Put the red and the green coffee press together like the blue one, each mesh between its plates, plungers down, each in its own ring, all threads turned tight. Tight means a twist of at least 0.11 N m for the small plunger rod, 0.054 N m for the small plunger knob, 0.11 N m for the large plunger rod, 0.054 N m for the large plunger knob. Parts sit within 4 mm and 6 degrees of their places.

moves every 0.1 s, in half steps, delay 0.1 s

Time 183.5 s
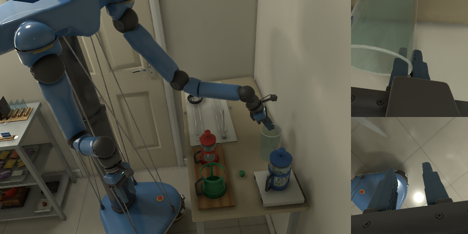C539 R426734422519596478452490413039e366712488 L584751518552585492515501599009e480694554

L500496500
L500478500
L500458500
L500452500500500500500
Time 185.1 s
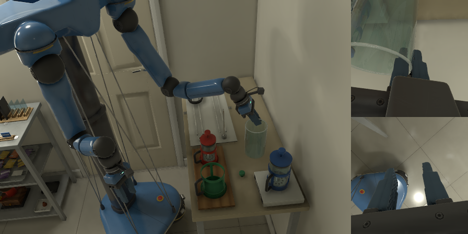C539 R426734422519596478452490413039e366712488 L563729505550585486527500596009e469700552

L414450444497514499500
L411450443499514498500
L408454442500514500500
L407458440498514501500
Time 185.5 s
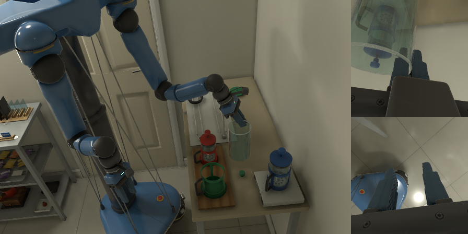C539 R426734422519596478452490413039e366713488 L542717490549585480538500592009e459703549

L406464441498514501500
L405474439498514501500
L404486438498516501500
L408498442500514500500
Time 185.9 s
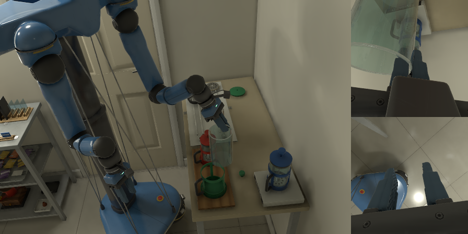C539 R426734422519596478452490413039e366713488 L521712477546585475548500588009e452704545

L416508447500512500500
L436514459498512501500
L456514473498508501500
L477506487
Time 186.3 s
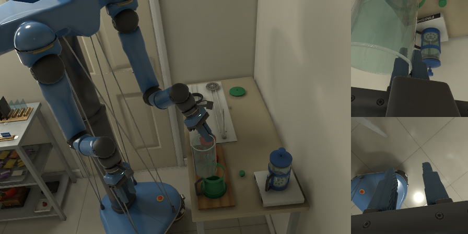C539 R426734422519596478452490413039e366713488 L507715468544585471555500583009e446706544

hold
L500498500
hold
L503498501
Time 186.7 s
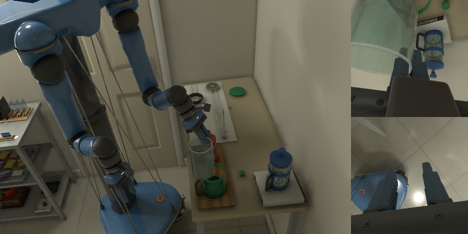C539 R426734422519596478452490413039e366713488 L506715467544585471555500583009e446706544

L519496506
L537494510
L544496511497500499500
L538500512495500496500
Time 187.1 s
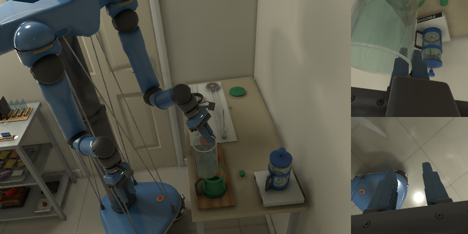C539 R426734422519596478452490413039e366712488 L513715469544585471555500583009e449705544

L515506512493500490500
L495508512492500489500
L489514506495502491500
R498498501 L492518502
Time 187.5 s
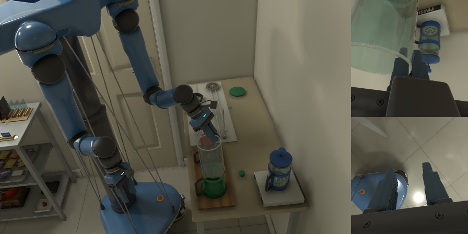C539 R426734422519596478452490413039e366713488 L514717471550580467556500583009e446707549

L495516503
L497508504
L499506503
L502506499501498502500
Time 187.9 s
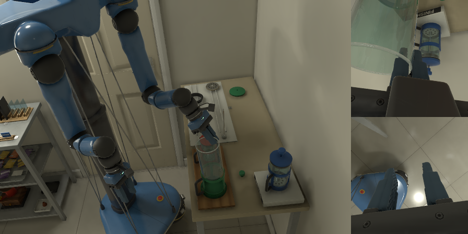C539 R426734422519596478452490413039e366713488 L514720471550580467556500583009e445708551

L511508494505500509500
L517508489509500513500
L513504491506500511500
L505500497502500504500
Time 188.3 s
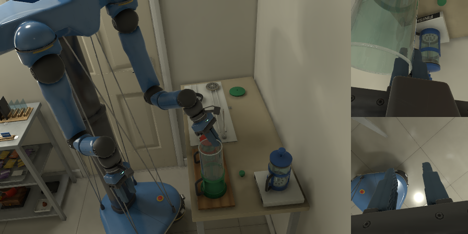C539 R426734422519596478452490413039e366712488 L516722469544585471556500583009e449706546

hold
hold
hold
hold
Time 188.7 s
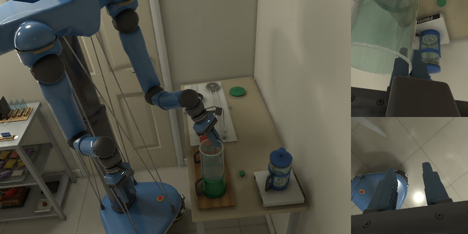C539 R426734422519596478452490413039e366713488 L516722469544585471556500583009e449706546

hold
hold
L498496501
L498496501
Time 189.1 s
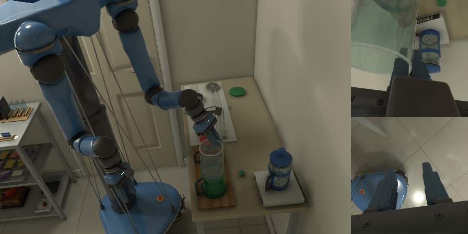C539 R426734422519596478452490413039e366713488 L516722469544585471556500583009e449706546

hold
hold
L498522501
L498548501
L498560501
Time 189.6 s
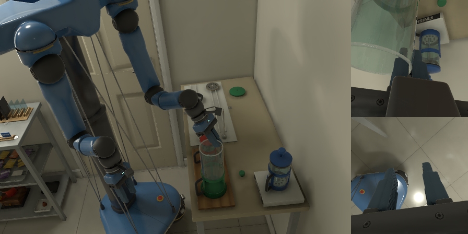C539 R426734422519596478452490413039e366713488 L516726469544585471556500583009e448706548

L498558501
L498558501
L498554501
L498540501
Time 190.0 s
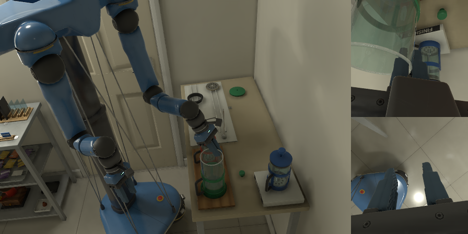C539 R426734422519596478452490413039e366713488 L516740469544585471556500583009e446708550

L498526501
L498518501
L498512501
L498506501
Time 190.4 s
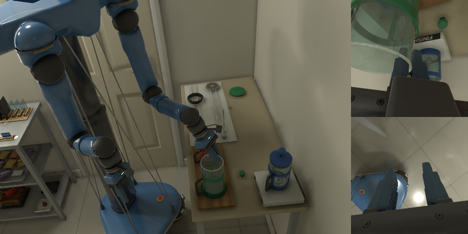C539 R426734422519596478452490413039e366713488 L516746469544585471556500583009e445708551

L498500501
hold
hold
L500500500500500500516
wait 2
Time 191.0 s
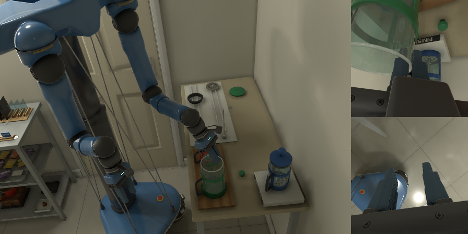C539 R426734422519596478452490413039e366712488 L516746469544585471556500583009e445708551

hold
hold
hold
L500486500
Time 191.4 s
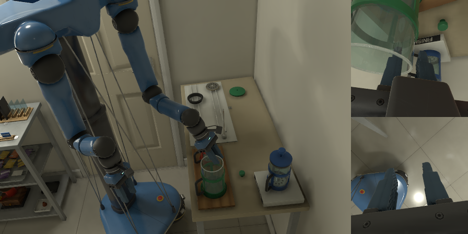C539 R426734422519596478452490413039e366713488 L516746469544585471556500583025e445708551

L500458500
L499440503501498502500
L499436503497494504500
L497442515494480510500
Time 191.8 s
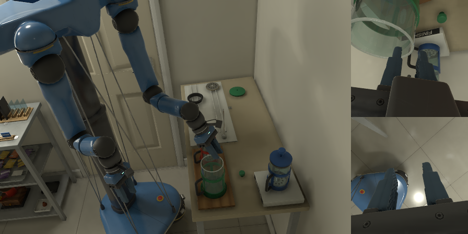C539 R426734422519596478452490413039e366713488 L516735470543585471554501584025e446707550

L491450539489462522500
L484466569485448528500
L478480600485438531500
L477492616485436533509
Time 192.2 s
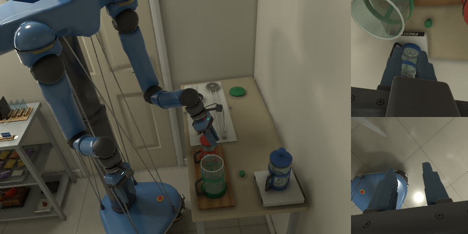C539 R426734422519596478452490413039e366713488 L513727484536590476518518597025e446709554

L478504622487436532500
L483512622490436528500
L486518620493438526500
L490524618495438525500
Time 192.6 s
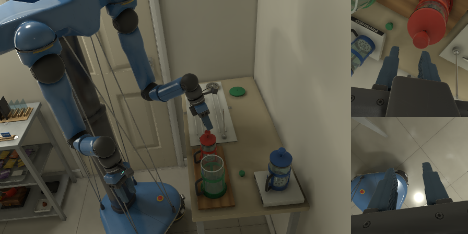C539 R426734422519596478452490413039e366713488 L509729511526595483467525591034e440711565

L495530618496438522500
L503534618496436522500
L513540615499434523500
L526546609502432521500
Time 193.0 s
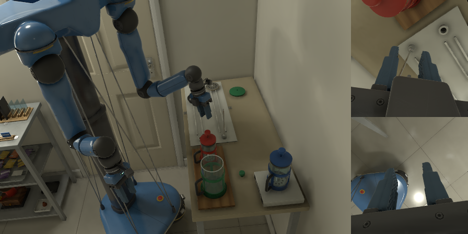C539 R426734422519596478452490413039e366713488 L509736536515598489425518563034e435712572

L541552598504430520500
L557554578505432518500
L571552553506436515500
L570544529507446512500
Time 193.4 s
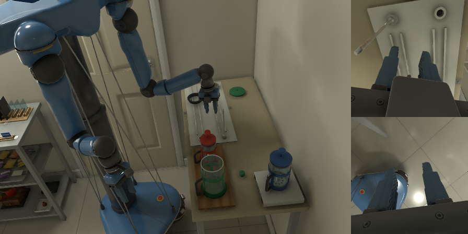C539 R426734422519596478452490413039e366713488 L520747553504600497402505518034e443711572

L558532512506460508500
L538520503505476504500
L515508499
L502500499500498500500
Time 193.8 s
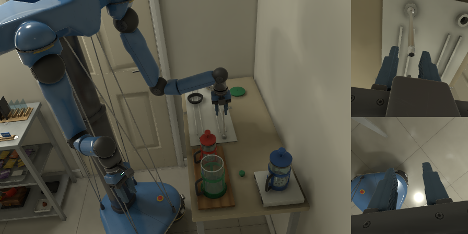C539 R426734422519596478452490413039e366713488 L529752555500600500400500498034e452709570

hold
hold
L504502478
L507504453
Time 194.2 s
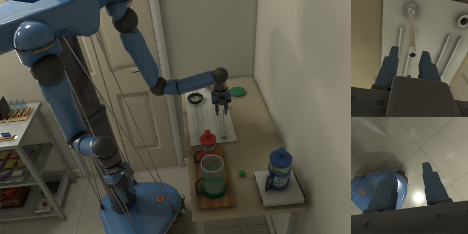C539 R426733422519596478452490413039e366713488 L529752553500600500400500498034e453709569

L507504449
L503504458
L500502478
L499500494
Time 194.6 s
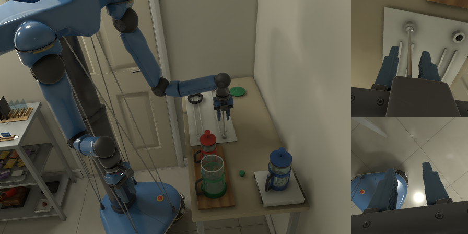C539 R426734422519596478452490413039e366713488 L530753544500600500400500498034e455708567

hold
L501500502500500500466
hold
L500498500
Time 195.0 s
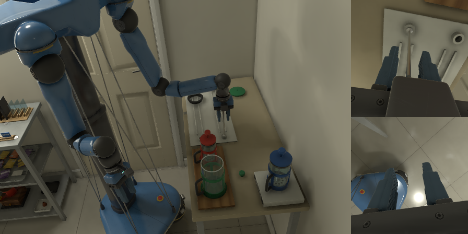C539 R426733422519596478452490413039e366713488 L530753544500600500400500498034e455708567

hold
hold
hold
hold
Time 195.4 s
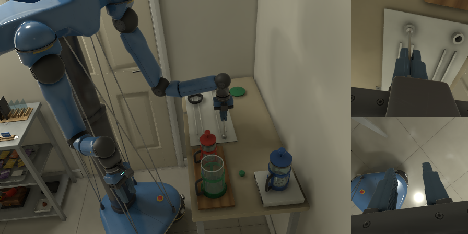C539 R426734422519596478452490413039e366713488 L530753544500600500400500498005e455708567

hold
L500496500
L500480500
L500464500
L500456500
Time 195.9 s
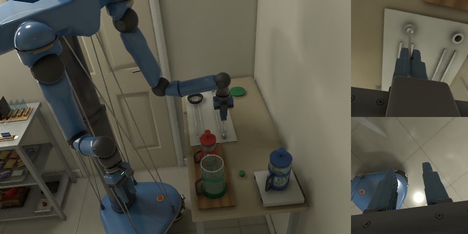C539 R426734422519596478452490413039e366713488 L530750544500600500400500498005e456708567

L498460501
L498476501
L500492500
hold
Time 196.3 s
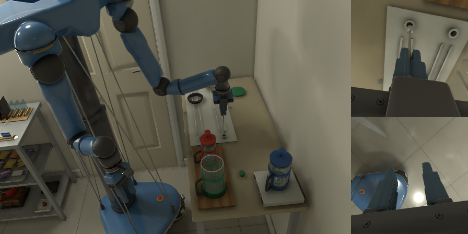C539 R426734422519596478452490413039e366713488 L530743544500600500400500498005e457708566

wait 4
L500500500
hold
hold
hold
L511498533500486500500
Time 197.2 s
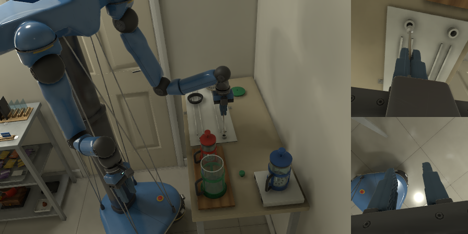C539 R426734422519596478452490413039e366713488 L530744544500600500400500498005e457708566

L523498569500470500500
L528498596500458500500
L529496611500452500500
L527494619500450500500
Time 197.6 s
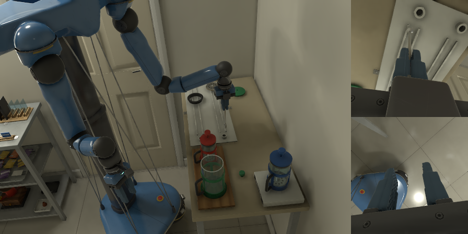C539 R426734422519596478452490413039e366713488 L535743560499600500404499473005e460707572

L521494622502450499500
L514494621502450499500
L510492621502450499500
L505494622502450499500
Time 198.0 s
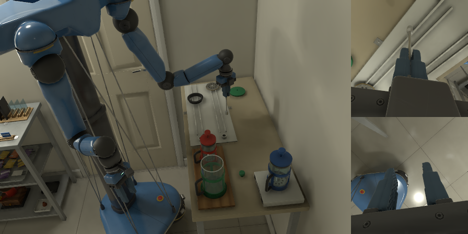C539 R426734422519596478452490413039e366713488 L539742587500600499421500439005e464706580

L500494624500450500500
L495496623500452500500
L492498622503452501500
L486498620503450501500
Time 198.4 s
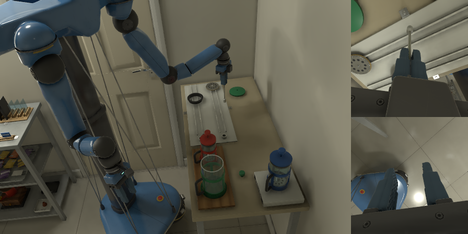C539 R426734422519596478452490413039e366713488 L539742615500600499449499414005e467703590

L482500620500450500500
L475504620500450500500
L472506619502450499500
L468508612502452499500
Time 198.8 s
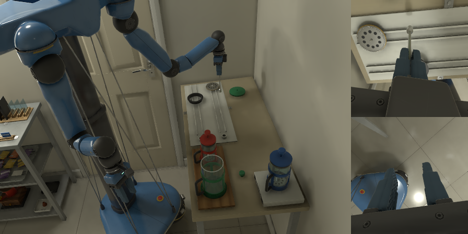C539 R426734422519596478452490413039e366713488 L534742641500600499486499401005e468699601

L466510602502456499500
L470510579501466502500
L478508552501476502500
L489504526502488499500
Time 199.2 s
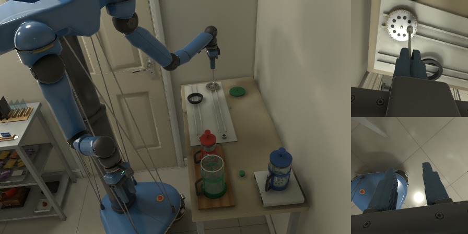C539 R426733423519596478452490413039e366713488 L527745662500600499516499401005e468696610

hold
L500498500500500500500
hold
hold
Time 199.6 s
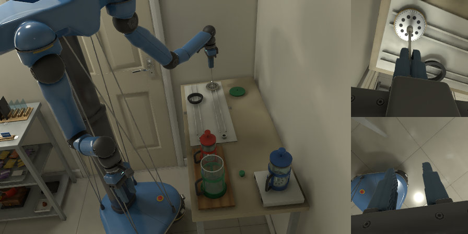C539 R426734422519596478452490413039e366713488 L526745664500600500519500402005e468696610

L499504498
L501508497
L501508497
L500508500
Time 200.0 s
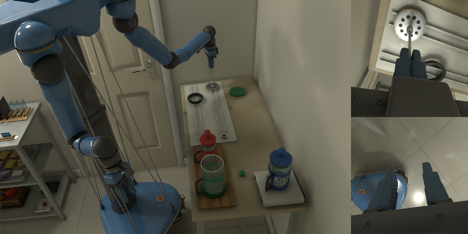C539 R426734422519596478452490413039e366713488 L526746663500600500519500402005e468696610

L500512500
L500514500
L500510500
hold
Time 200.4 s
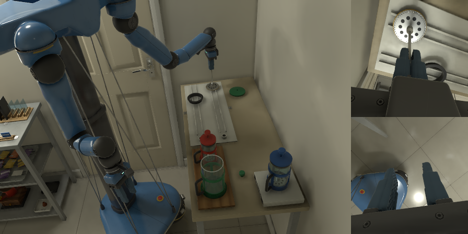C539 R426734422519596478452490413039e366712488 L527748663500600500519500402005e468696610

hold
L500506500
L500506500500506500500
L500506500500544500500
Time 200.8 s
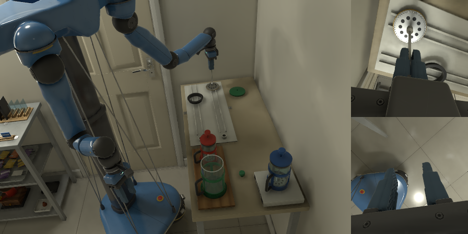C539 R426734422519596478452490413039e366712488 L527748663500600500519500402005e468696610

L500506500500586500500
L500506500500604500500
L500506500500600500510
L500506500500562500508
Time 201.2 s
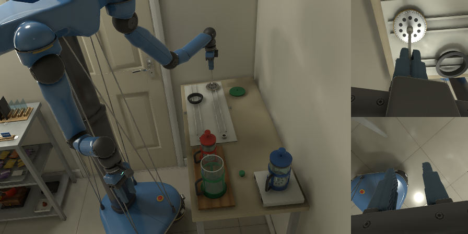C539 R426734422519596478452490413039e366713488 L527748664500600500458500409005e468696610

hold
L500506500500504500500
hold
hold
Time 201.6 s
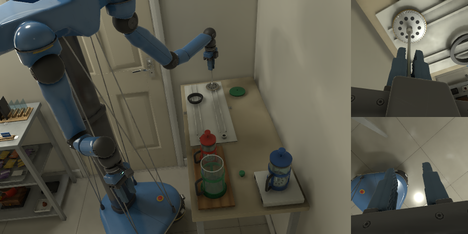C539 R426734422519596478452490413039e366713488 L527749664500600500442500418013e468696610

L498500501500492500500
L497498499500454500500
L499498498500414500500
L500498500500396500500
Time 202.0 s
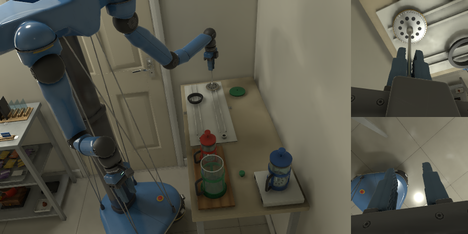C539 R426734422519596478452490413039e366713488 L526749664500600500464500407013e467696610

L500500500500392500500
L500500500500392500500
L500498500500392500500
L500498500500392500500
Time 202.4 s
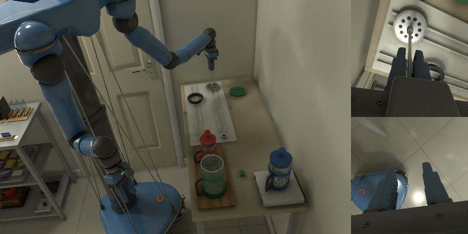C539 R426734422519596478452490413039e366713488 L526749664500600500544500410013e468696610

L501498497500392500500
L501498497500392500500
L500500500500392500500
L500500500500392500500
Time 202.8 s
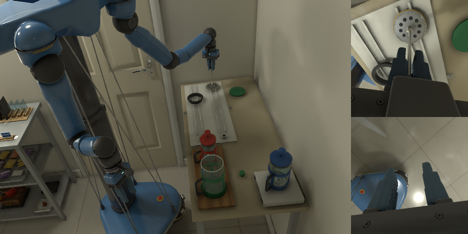C539 R426734422519596478452490413039e366713488 L527749663500600500596500471013e468696610

L500498500500392500500
L500498500500392500500
L500498500500392500500
L500498500500392500500
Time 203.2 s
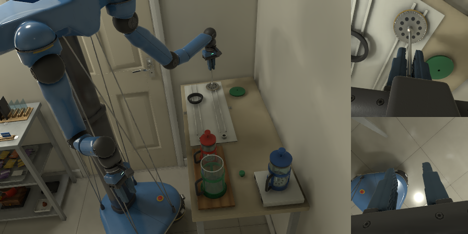C539 R426734422519596478452490413039e366713488 L527749663500600500586500551013e468696610

L500498500500390500500
L498500501500392500500
L499500503502392499500
L500498500502392499500
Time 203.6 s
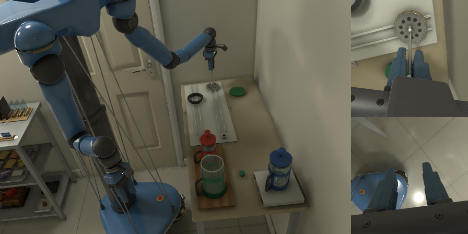C539 R426734422519596478452490413039e366713488 L527748663500600500521500598013e468696610

L500498500500400500487
L500500500500438500500
L500500500500478500500
hold
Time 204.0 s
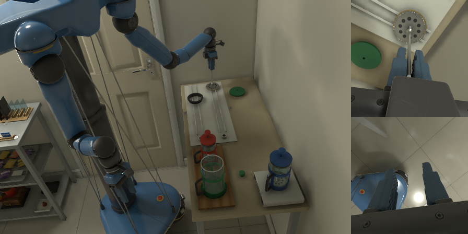C539 R426734422519596478452490413039e366713488 L527748663500600500463500593006e468696610

hold
hold
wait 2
L500502500500546500500
L500506500500592500500
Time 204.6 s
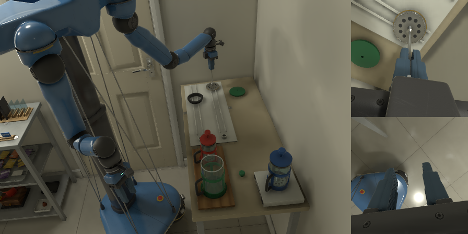C539 R426734422519596478452490413039e366712488 L527748663500600500476500597005e468696610

L500506500500606500500
L500506500500608500500
L500506500500610500500
L500506500500610500500
